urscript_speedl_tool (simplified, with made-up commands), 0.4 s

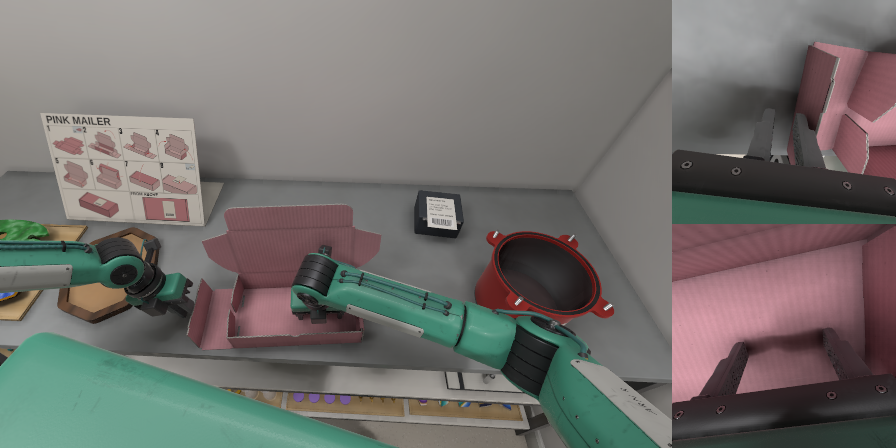R -36 707 334, 0 99 14, 100 0 3, 80. L -333 678 327, 26 97 2, 97 -26 2, 20. Base. Head 16 49. Camera 1523, 0 76 66, 100 0 0

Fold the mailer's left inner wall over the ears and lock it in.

right: speedl(in_tool([0.000, 0.000, 0.000, 0.00, 0.00, 0.00]), a=5)
right: rq_move(69)
left: speedl(in_tool([0.001, 0.025, 0.002, -0.01, 0.00, -0.01]), a=5)
left: rq_move(199)
set_base([0.000, 0.000, 0.000])
set_head([0.00, 0.00])
